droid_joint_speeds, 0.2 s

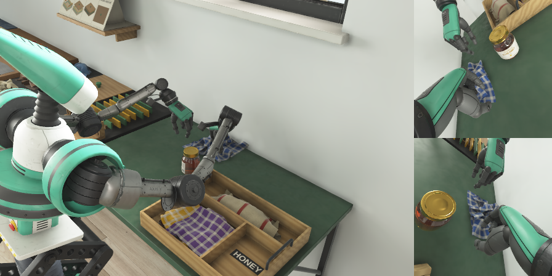R joints 72 17 -30 67 60 -83 -44, 676 -109 89, 10 -4 -99, 40 91 0, 20, tips 15 23 124, 15 71 126, 6 44 75, -10 40 66, -21 39 60. L joints 71 13 -29 64 61 -87 -52, 658 79 75, 7 2 -100, -25 97 0, 20, tips 15 -22 124, 15 -72 125, 6 -44 74, -10 -41 66, -22 -39 59. Torso joints 166. Base. Camera -263 -935 888, 62 59 -52, 70 -71 5

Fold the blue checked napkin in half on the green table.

[0.03, -0.03, -0.01, -0.09, 0.00, 0.02, -0.04, 0.79, 0.000, 0.000, 0.000, 0.000, 0.000, 0.000, 0.000, 0.000, 0.000, 0.000, 0.000, 0.000, 0.000, 0.000, 0.000, 0.03, -0.02, -0.01, -0.10, 0.00, 0.03, -0.05, 0.79, 0.000, 0.000, 0.000, 0.000, 0.000, 0.000, 0.000, 0.000, 0.000, 0.000, 0.000, 0.000, 0.000, 0.000, 0.000, 0.002, 0.000, 0.000, 0.00]
